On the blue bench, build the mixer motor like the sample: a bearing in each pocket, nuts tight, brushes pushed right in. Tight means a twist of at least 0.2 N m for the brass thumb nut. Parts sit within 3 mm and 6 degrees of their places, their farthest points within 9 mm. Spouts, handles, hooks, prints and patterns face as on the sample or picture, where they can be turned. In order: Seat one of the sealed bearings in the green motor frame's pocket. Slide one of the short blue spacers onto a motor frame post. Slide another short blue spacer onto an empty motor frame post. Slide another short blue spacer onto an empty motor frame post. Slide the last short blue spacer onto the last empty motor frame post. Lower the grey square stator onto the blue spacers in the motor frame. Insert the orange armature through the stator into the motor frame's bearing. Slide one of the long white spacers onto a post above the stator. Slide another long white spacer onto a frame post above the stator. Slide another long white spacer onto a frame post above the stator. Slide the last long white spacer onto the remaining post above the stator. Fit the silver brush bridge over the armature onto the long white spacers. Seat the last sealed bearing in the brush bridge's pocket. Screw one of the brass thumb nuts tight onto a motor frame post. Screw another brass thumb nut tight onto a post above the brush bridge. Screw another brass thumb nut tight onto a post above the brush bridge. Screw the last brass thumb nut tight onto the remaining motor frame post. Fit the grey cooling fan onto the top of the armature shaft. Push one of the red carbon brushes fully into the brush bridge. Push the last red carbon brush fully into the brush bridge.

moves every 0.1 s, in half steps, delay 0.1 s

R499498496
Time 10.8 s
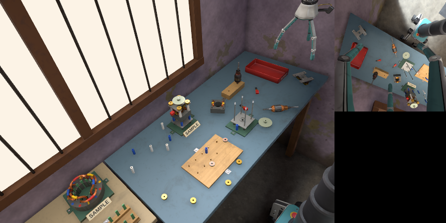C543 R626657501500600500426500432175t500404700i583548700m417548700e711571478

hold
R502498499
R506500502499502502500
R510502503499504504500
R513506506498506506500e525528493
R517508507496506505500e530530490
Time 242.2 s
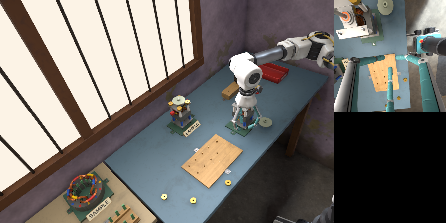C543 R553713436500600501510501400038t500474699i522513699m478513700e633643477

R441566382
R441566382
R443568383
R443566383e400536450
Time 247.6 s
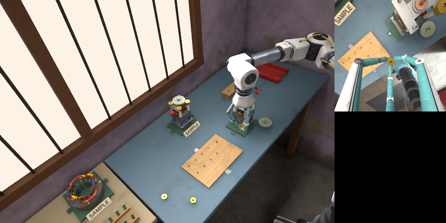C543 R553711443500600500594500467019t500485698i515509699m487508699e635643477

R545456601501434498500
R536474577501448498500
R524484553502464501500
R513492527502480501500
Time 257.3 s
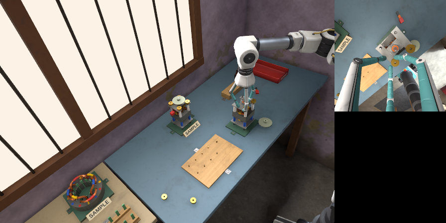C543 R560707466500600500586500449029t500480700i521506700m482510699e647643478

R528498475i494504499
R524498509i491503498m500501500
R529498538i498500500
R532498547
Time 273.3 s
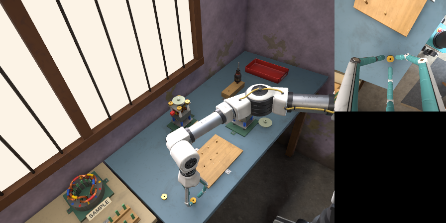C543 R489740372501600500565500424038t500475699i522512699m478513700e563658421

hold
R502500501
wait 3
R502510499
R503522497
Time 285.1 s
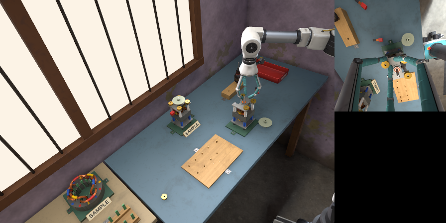C543 R567707486500600500498500400023t500484698i514509698m484512700e655643478

R472498546t500499500e473496500
R475498522m501492499e477492500
R477498487m504489498e484498499
R473496457m502496499
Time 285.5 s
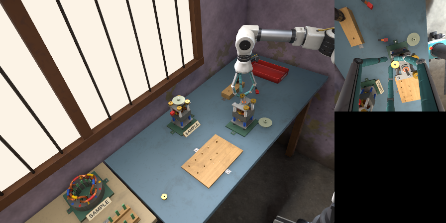C543 R563708492501600499498499400023t500484698i516509698m484511700e651642478

R472496448i498501500m499499500
R491496460i495504500
R521498479i490502499
R549498489i492501499m500501500
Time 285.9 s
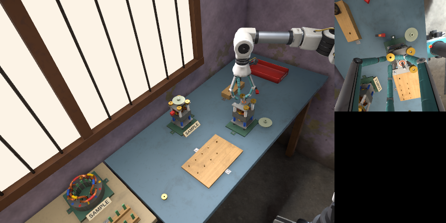C543 R560707485501600500498500400025t500481698i518509699m484509699e648642478

R560498495i498501500
R538498507t500508498
R501498525t500509498i502499500
R477498543t500502500
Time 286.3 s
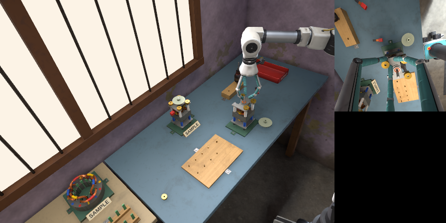C543 R568707486500600500498500400023t500484698i514510699m484512700e656642478

R472498546
R475498520t500498500m501492499
R477498485m504489498
R473498457t500499500
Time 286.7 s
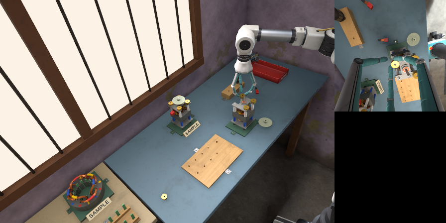C543 R563707492501600499498499400023t500484698i516509699m484511699e651642478

R471496450i498502500m500499500
R492496462i495504500
R521496479i490503498
R547496489i491501498
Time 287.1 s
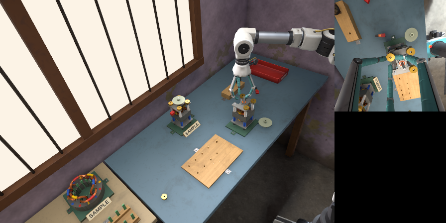C543 R560707485501600500498500400025t500481698i518509699m485509699e648642478

R558498494500500500500t500505499i498501499
R536498506t500509498
R503498526t500509498i502499501
R477498543t500502500
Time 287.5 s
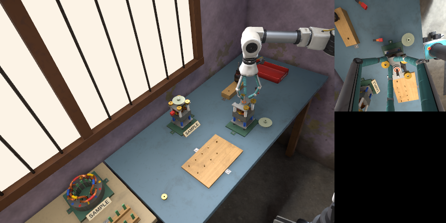C543 R568707486500600500498500400022t500484698i514510698m484512700e656643478

R472500546t500499500
R475498520t500498500m501492499
R477498487m504489498e479496500
R473496457m502496499e477494500
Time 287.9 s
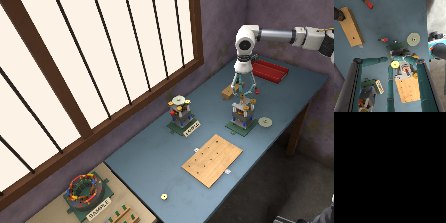C543 R563707492501600500498500400023t500484698i516509699m484511699e651643478

R471496450m500499500e477496500
R493496460i495504499m500502500
R521498479i490503498
R548496491i490502498
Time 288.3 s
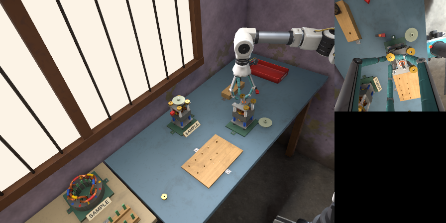C543 R560707485500600500498500400025t500481698i518509699m485509699e648642478

R561498493i497501499
R547498489t500508498
R524498490t500509498i502499500
Rt500501500i503500501m498501500
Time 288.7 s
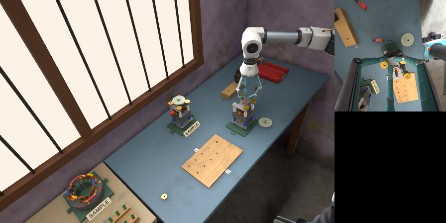C543 R569707484500600500498500400021t500484697i513509698m485510699e656643478

Rt500497502i503501502
Rt500495502i503501501
R498496499t500496501
R487496515i501500500
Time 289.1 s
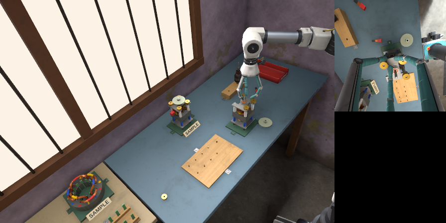C543 R569707484500600500498500400026t500481699i517510699m483511699e657643478

R478496531
R472498544
R472498546m497495500
R475498520m500492500
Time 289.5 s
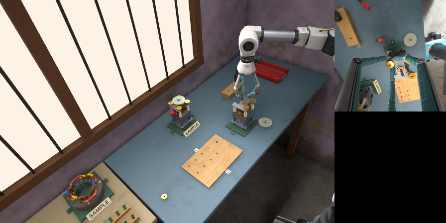C543 R565707489501600499498499400032t500480699i517510699m481519700e653643478

R475498484m503490499
R474498455m501498500
R472496448
R494498463m500501500
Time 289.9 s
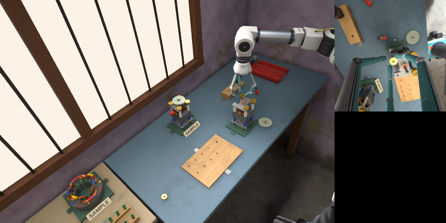C543 R561707488501600500498500400031t500480699i524506700m482509699e649643478

R523498480i492503499
R550498492
R557498496t500501500i499500500e559500499
R535498508
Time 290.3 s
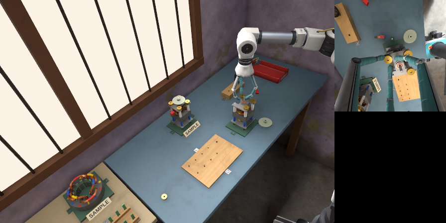C543 R564707485500600501498501400031t500475700i517511699m482510699e652643478

R500498527t500505499
R477498543t500501500i501500500
R472498546
R473498519m500493499
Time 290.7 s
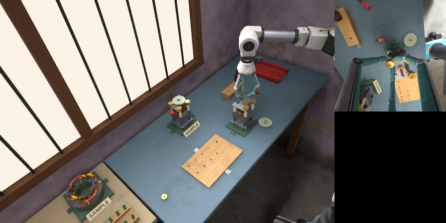C543 R565707489500600500499500400032t500480699i517511699m481519700e654642478

R475498484m503490499
R471496456m501497500
R474496448m500499500
R495496461i495504500
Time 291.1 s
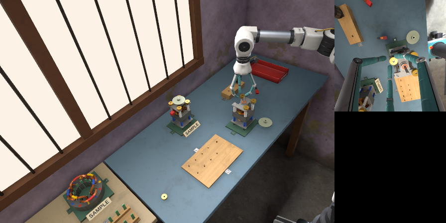C543 R561707488501600500498500400031t500480699i525507700m482509699e649642478

R523498480i491503499m500501500
R550498494i496500499
R559498497i499499500
R535498508t500505499i501499500
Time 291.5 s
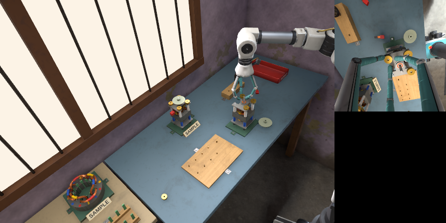C543 R564707485500600501498501400030t500475700i516511699m483510699e652643478

R501496525t500505499
R475498543t500501500
R470498545t500499500
R473498521m499493500
